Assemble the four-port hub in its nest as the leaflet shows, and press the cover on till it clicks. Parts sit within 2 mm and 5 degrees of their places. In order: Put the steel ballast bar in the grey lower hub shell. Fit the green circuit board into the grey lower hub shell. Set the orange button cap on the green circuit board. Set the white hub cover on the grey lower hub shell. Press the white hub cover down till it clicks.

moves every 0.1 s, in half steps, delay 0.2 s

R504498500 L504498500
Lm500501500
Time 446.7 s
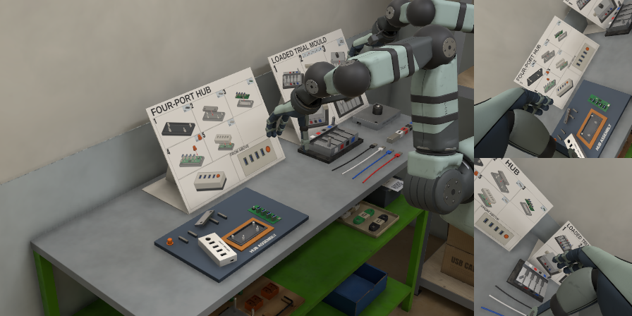C528 R586649643500600500443500582081t513490603i518589604m503590605r489590602e667608612 L533658556501600500557499418081t513510603i518411604m503411605r489410602e603603554

Li498500500m500516499r500509501
Li497500500m500537488r500536496
Li496500500m501547468r502554473
Li497500500m502536463r502544457
Lm501516473r502521462
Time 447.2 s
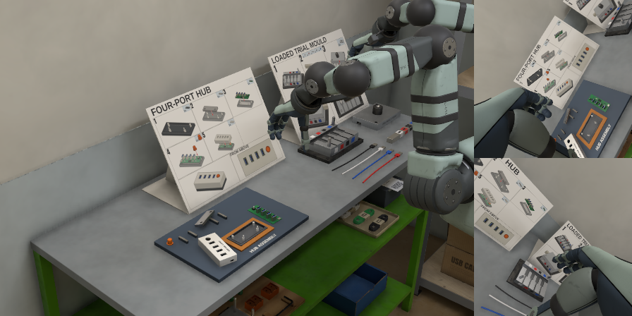C528 R586649643500600500443500582081t513490603i518589604m503590605r489590602e667608611 L533658556501600500557499418073t513510603i516411604m503438599r489434602e603603554

Li499500500m501504488r501504480
Lm500501494
Lm500500496r500499495
L492512504500496500500t500497501i500503501m500500497e496500500
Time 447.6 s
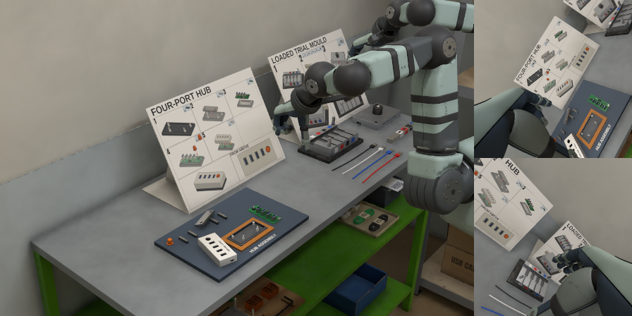C528 R586649643500600500443500582081t513490603i518589604m503590605r489590602e667608611 L533658556501600500557499418061t513511603i513411604m505463566r492467559e603603554

L474530513498492498500t500493501i500507501e486502507
L459548520496488498500t500491499i500510498e469510521
L449562526494486496500t500489494i500510493
R502500500 L443568530494484496500t500489489i500510489
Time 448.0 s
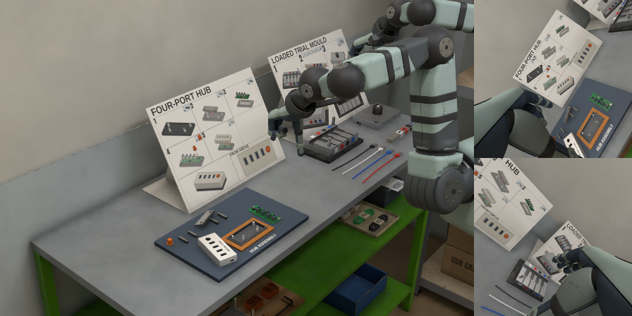C528 R586649643500600500443500582081t513490603i518589604m503590605r489590602e667608612 L529663558502600499560498420053t513506604i513417605m505463563r491466555e602603554

L441570530494482496500t500489488i500509489
L443568528494482496500t500490491i500509493
L443568528494482496500t500492496i500503498
L443568528496482496500t500494499i501506499m500500499r500500499
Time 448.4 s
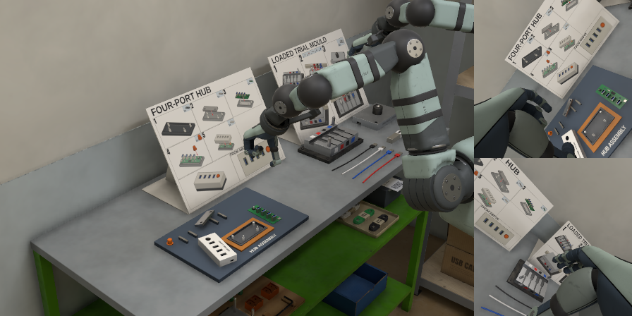C528 R586649643500600500443500582081t513490603i518589604m503590605r489590602e666608611 L516678564506600495570492429032t513491593i513431593m505463562r491466555e590608562

L443568530496482496500t500498499i500502499m500501500r500501500
L443568530496484496500t500498499i500504498m500501500
L443570530496484496500t501487496i502513495m500500498r500500499
L443570530496482494500t500501500i500501500m500499500r500500501
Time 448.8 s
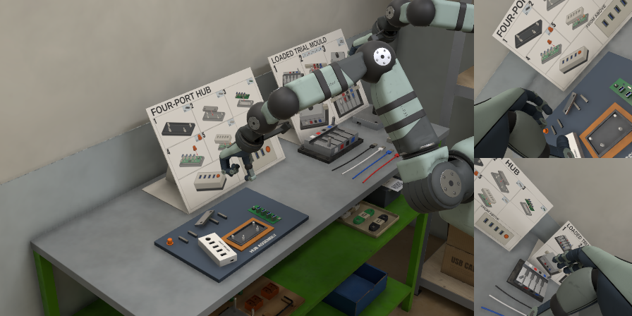C528 R586649643500600500443500582081t513490603i518589604m503590605r489590602e667608611 L501696572512599491579485440022t513485590i513436591m505464562r491467555e575619570

L443568528496482494500t500499500i500502500r500499500
L443568528496482496500t500506502i499494503r500500501
L443568528496484496500m500500501
L451560526496486496500
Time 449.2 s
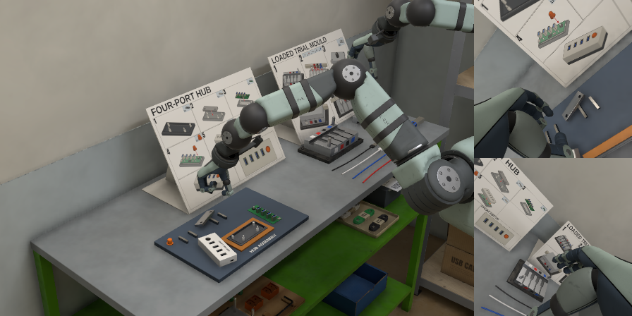C528 R586649643500600500443500582081t513490603i518589604m503590605r489590602e667608611 L488712578518598490585479452018t513482590i514440590m505463562r491466555e562631572

L461548521498488496500t500501500
L478526511500492498500
L494508502
L502498502500500502500
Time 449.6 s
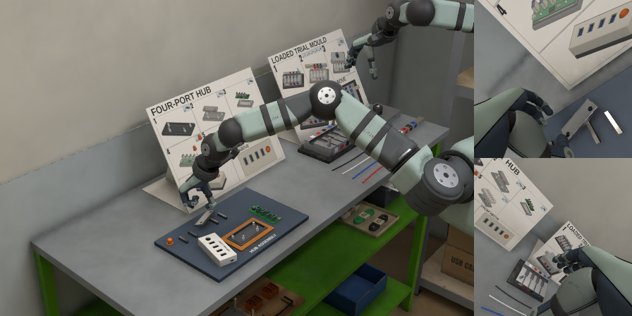C528 R586649643500600500443500582081t513490603i518589604m503590605r489590602e667608611 L479722582522597490588475460021t513484591i514438592m505463563r491466556e554640571

hold
hold
hold
L504498498
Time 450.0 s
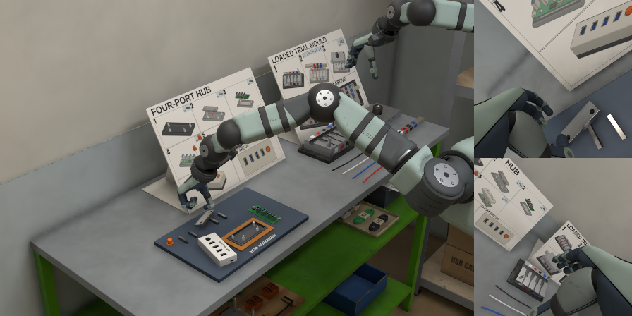C528 R586649643500600500443500582081t513490603i518589604m503590605r489590602e667608611 L479723583522597490589476461021t513484591i514438592m505463563r491466556e553641571

L506496498
hold
hold
hold
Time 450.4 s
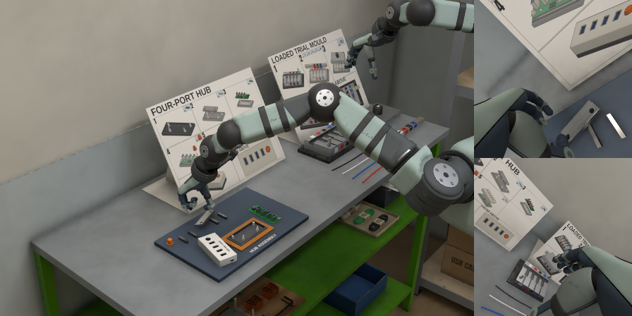C528 R586649643500600500443500582081t513490603i518589604m503590605r489590602e667608611 L479723582522597490589476461021t513484591i514438592m505463563r491466556e554641571

L504500502
L510514508502500498500
L517530513e497522514
L516538511502500498500e497526516
L514536505
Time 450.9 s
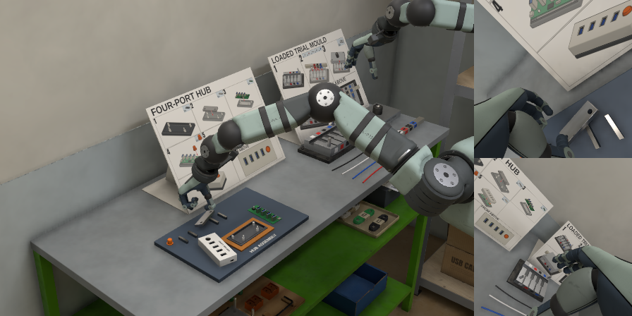C528 R586649643500600500443500582081t513490603i518589604m503590605r489590602e667608611 L480725584523597491589475461021t513484591i514438592m505463563r491466556e554643573

L512528502
L508516500
L506506498
hold
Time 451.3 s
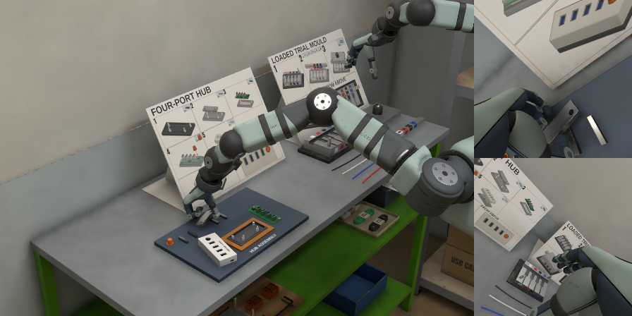C528 R586649643500600500443500582081t513490603i518589604m503590605r489590602e667608611 L482732585523597491588475461021t513484591i514438592m505463563r491466556e554646575

hold
Lt500498500i500501501
Lt501495500i501504501
hold
Li501505501
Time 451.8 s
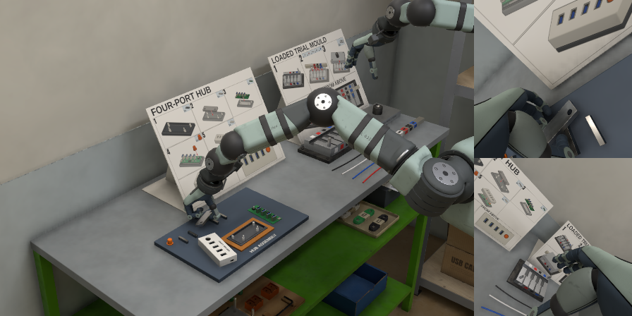C528 R586649643500600500443500582081t513490603i518589604m503590605r489590602e667608611 L482732585523597492589476460020t513483591i514438591m505463563r491466556e554646575

Lt500499500i500505500
Lt499503500i500505500
Lt500502500i500501500
Lt500497499i500503499m500500499r500500499
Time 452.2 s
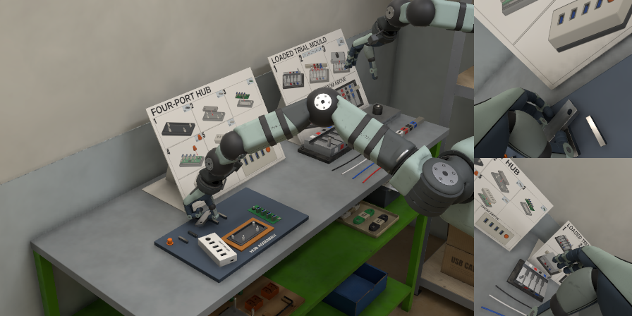C528 R586649643500600500443500582081t513490603i518589604m503590605r489590602e667608611 L482732585523597492589476460015t514480591i514442591m505463563r491466556e554646575

Lt501493498i501505498m500500497r500500497
Lt501491498i501507498
Lt501493498i501506498m500500497
Li501507498m500500497r500500498
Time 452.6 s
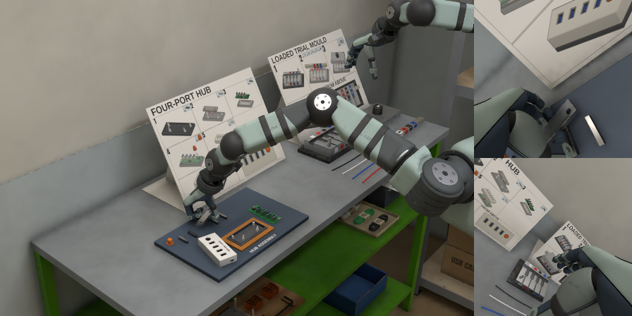C528 R586649643500600500443500582081t513490603i518589604m503590605r489590602e667608611 L483732585523597491588475460012t514478590i515445590m505463561r491466554e554646575

Lr500500498
Lt500494498i501508498m500500497r500500498
Lt500493498r500500498
hold
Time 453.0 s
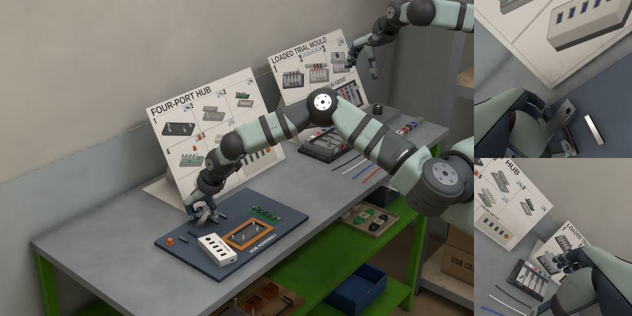C528 R586649643500600500443500582081t513490603i518589604m503590605r489590602e667608611 L483732585523597491588475460010t514477590i515445590m505463558r491466552e554646575

Lm500500498r500499498
L504500498
L504486498
L508470496500500500500t501493498m500499498r500499498
L522458489502506506500
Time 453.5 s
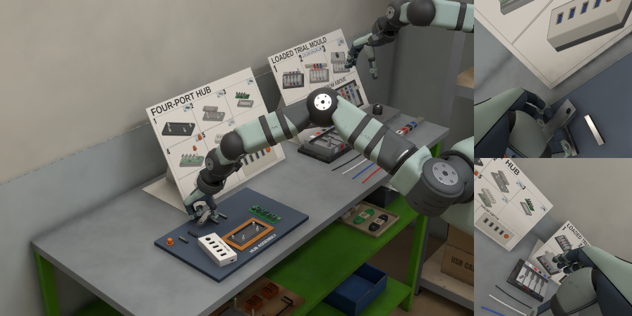C528 R586649643500600500443500582081t513490603i518589604m503590605r489590602e667608611 L483732585523597491588475460010t514477590i515445591m505463554r491465549e554645575

L539456481507512514500
L557468470509516520500
L569484463511518522500
L575494459513522524500
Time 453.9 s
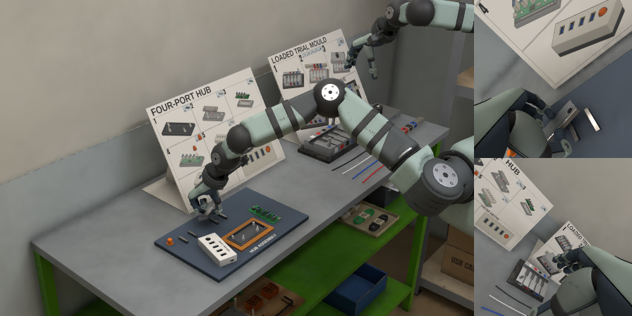C528 R586649643500600500443500582081t513490603i518589604m503590605r489590602e667608611 L488725582516598493587483454010t515476590i514445592m505462553r491464547e562636577

L576500455513524524500e514476491
L569502459513520522500t500494498i502509496r500499500e497484482
L557506468511516518500
L541514478508512512500
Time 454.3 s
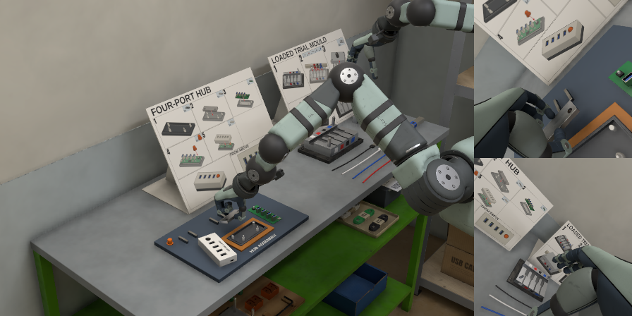C528 R586649643500600500443500582081t513490603i518589604m503590605r489590602e667608611 L503724573498600501580503440010t515476590i514445592m505462553r491464547e566630576

L528520487506510506500
L514514493t500495498i501507495
Lt500496499i501506496
hold
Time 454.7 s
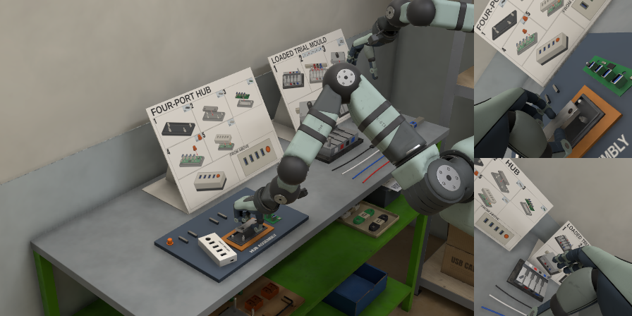C528 R586649643500600500443500582081t513490603i518589604m503590605r489590602e667608612 L511727569490599508574512434010t515477590i515446592m505462553r491464547e561630570

Lt500495498i501507496
Lt500494498i501508496
L502500498504502502500
L500502498506504502500
